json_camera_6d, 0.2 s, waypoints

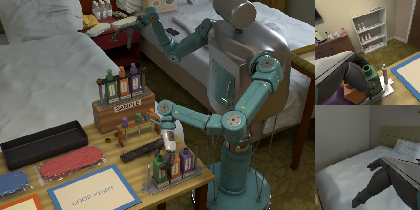R -195 -327 2106, -39 92 1, -79 -34 51, 96, tips 15 -12 123, 21 106 124, 4 106 125. L 11 234 1605, -36 87 34, -49 -49 72, 41, tips 15 -18 124, 24 -74 125, 6 -74 125. Base. Camera 1220, -1 -83 -56
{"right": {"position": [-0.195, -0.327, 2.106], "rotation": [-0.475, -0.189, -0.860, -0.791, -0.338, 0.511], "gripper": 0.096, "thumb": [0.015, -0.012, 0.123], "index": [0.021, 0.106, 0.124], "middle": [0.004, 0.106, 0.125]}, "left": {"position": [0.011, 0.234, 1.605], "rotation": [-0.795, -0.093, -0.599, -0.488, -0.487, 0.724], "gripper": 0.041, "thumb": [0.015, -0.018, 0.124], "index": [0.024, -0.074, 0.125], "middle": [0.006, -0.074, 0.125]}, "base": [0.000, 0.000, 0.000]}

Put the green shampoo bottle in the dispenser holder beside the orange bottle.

{"right": {"position": [-0.195, -0.327, 2.107], "rotation": [-0.475, -0.188, -0.860, -0.791, -0.338, 0.510], "gripper": 0.096, "thumb": [0.015, -0.012, 0.123], "index": [0.021, 0.106, 0.124], "middle": [0.004, 0.106, 0.125]}, "left": {"position": [0.011, 0.243, 1.611], "rotation": [-0.795, -0.095, -0.599, -0.489, -0.484, 0.726], "gripper": 0.026, "thumb": [0.016, -0.038, 0.119], "index": [0.024, -0.064, 0.124], "middle": [0.006, -0.064, 0.122]}, "base": [0.000, 0.000, 0.000]}
